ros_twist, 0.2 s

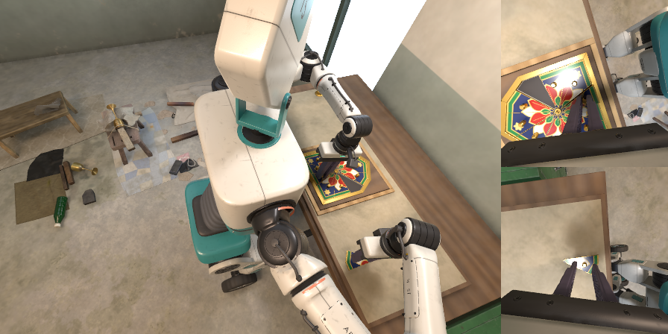R 322 -307 63, 0 0 -100, -97 25 0, 36. L 338 -3 56, -10 0 -100, -98 19 10, 11. Base. Camera -64 -324 795, 18 49 -85, 96 -29 3

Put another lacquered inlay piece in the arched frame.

right_twist: {linear: {x: 0.000, y: 0.000, z: -0.008}, angular: {x: -0.02, y: 0.01, z: 0.00}}
right_gripper: {position: 0.036}
left_twist: {linear: {x: 0.024, y: 0.004, z: -0.007}, angular: {x: 0.00, y: -0.10, z: 0.00}}
left_gripper: {position: 0.000}
cmd_vel: {linear: {x: 0.000, y: 0.000}, angular: {z: 0.00}}
